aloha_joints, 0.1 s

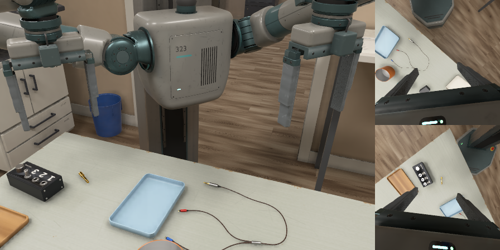R joints 7 109 21 126 -58 101 -138, 348 -446 187, 0 0 -100, 0 100 0, 128. L joints 119 9 -96 73 118 -97 64, 619 -16 221, 0 0 -100, 0 100 0, 128. Torso joints 502. Camera 1017 -490 510, -78 40 -49, 46 89 0
[2.082, 0.153, -1.674, 1.270, 2.059, -1.698, 1.124, 1.00, 0.130, 1.897, 0.371, 2.204, -1.005, 1.755, -2.414, 1.00, 0.502]

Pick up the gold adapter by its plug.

[2.082, 0.152, -1.674, 1.270, 2.060, -1.699, 1.125, 1.00, 0.129, 1.896, 0.371, 2.202, -1.005, 1.756, -2.416, 0.77, 0.502]
